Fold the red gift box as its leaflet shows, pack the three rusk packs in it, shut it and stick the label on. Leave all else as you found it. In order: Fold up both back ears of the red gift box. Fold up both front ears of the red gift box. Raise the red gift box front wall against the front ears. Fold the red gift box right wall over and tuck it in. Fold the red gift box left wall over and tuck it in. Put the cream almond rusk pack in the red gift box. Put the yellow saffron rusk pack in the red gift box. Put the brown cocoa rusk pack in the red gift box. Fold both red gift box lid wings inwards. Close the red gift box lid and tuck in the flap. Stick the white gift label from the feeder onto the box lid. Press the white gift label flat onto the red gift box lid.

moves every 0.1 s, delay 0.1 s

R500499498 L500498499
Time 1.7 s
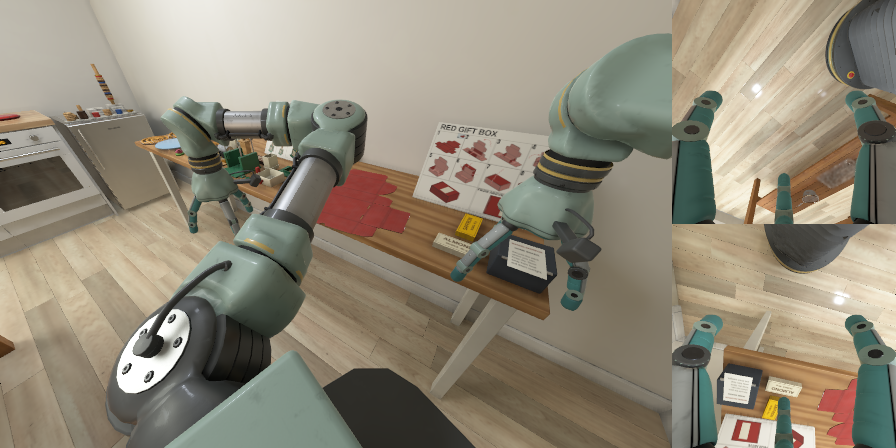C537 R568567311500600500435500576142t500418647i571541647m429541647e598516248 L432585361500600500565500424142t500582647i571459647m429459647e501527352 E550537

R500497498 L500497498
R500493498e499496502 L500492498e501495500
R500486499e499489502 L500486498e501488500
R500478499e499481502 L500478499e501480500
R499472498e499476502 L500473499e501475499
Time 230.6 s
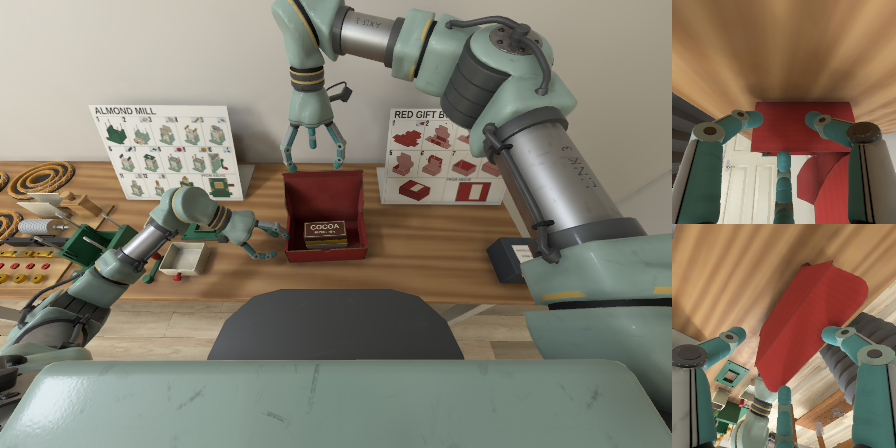C555 R488584355500600493514493401097t500444647i548528647m451530646e551532326 L458639332568573504459534585056t500536646i531482647m469482646e382604269 E500555

R502513481m501497501e508515503
R502514482
R502515483m502496501
R502516484m502495501
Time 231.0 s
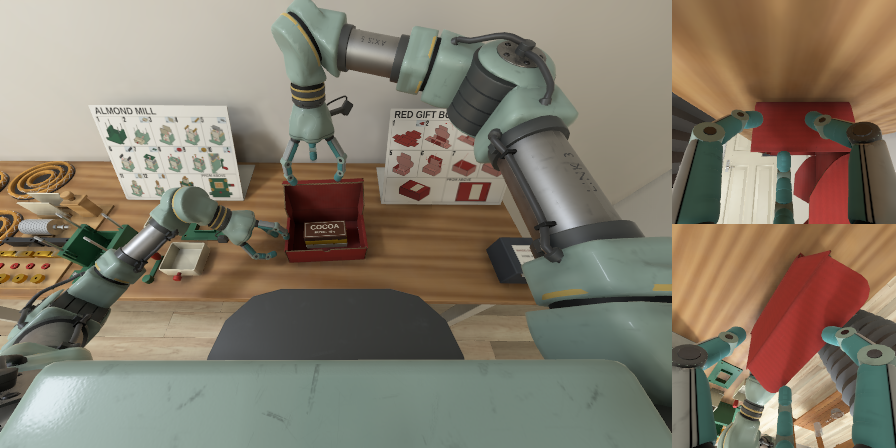C555 R488588349500600493514493401097t500444647i548528647m451530646e553535327 L458639332568573504459534585056t500536646i531482647m469482646e382604269 E500555

R501516485500500499500
R502517485499501499500
R502516486m502496500
R502511490m502496500
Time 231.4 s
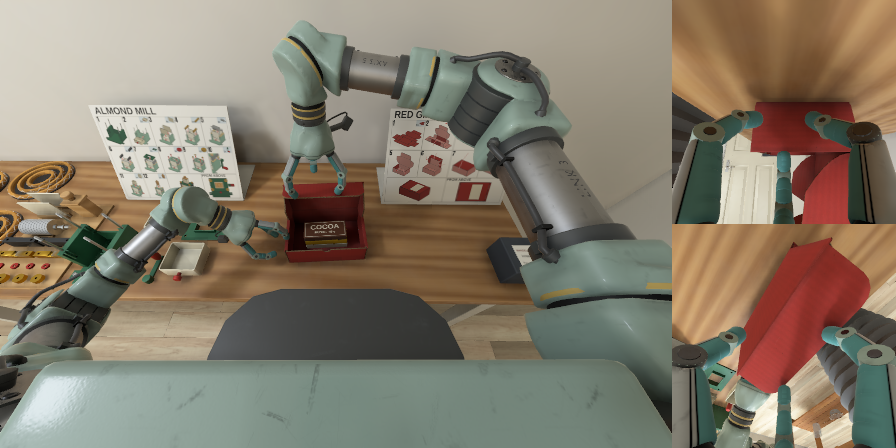C555 R489594343500600492514492401096t500444647i548528647m451528647e556541327 L458639332568573504459534584056t500536646i531482647m468482646e382604269 E500555

R501506495500500500500i500500499 Lm515509497
hold
hold
Rm501499500
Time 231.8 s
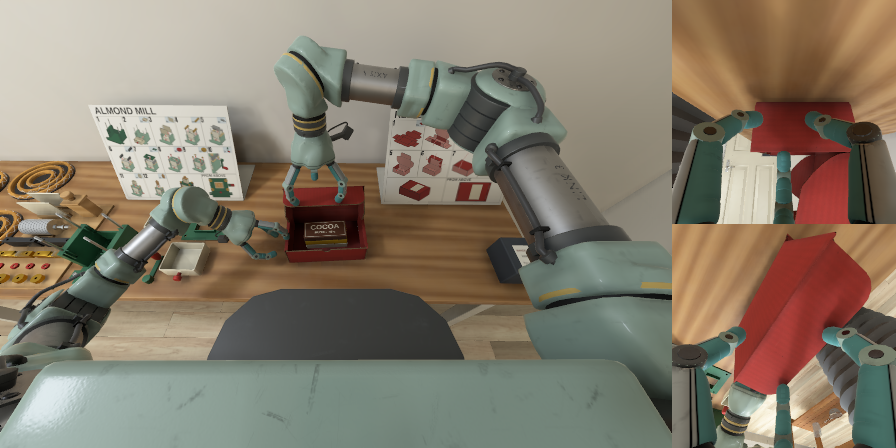C555 R489596341500600491514491401095t500444647i548528646m452526647e556542327 L458639332568573504459534585056t500536646i531482647m469482646e382604269 E500555

R501501499
R501507497499501499500m501500500
R502514494497501499500i500500501
R502519491495502499500
R502521491495502499500m500500501
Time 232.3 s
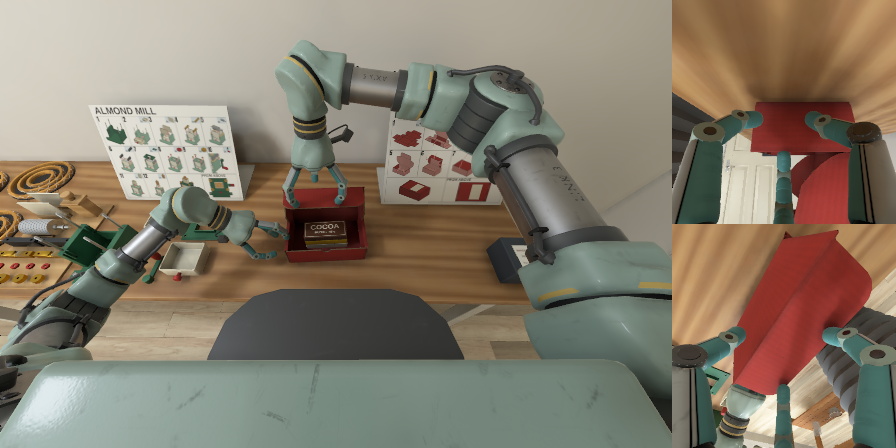C555 R489599340501599489513489401096t500444647i548530646m452527646e556544328 L458639332568573504459534585056t500536646i531482647m468482646e383604269 E500555

R502522492495502500500i501497500m499501500
R502524494495503500500
R502525496496504500500m499501500
R502524497496505499500i501496501
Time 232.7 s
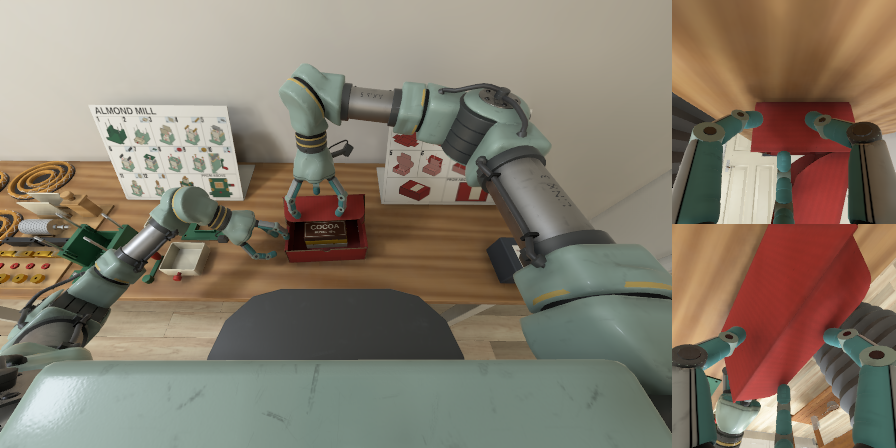C555 R489606337501598482509482402096t500444647i548530646m452528647e556550328 L458639332568573504459534585056t500536646i531482647m468482646e383604269 E500555

R502517499i501496501
Ri501496501
hold
R501501500i501496500m500498500
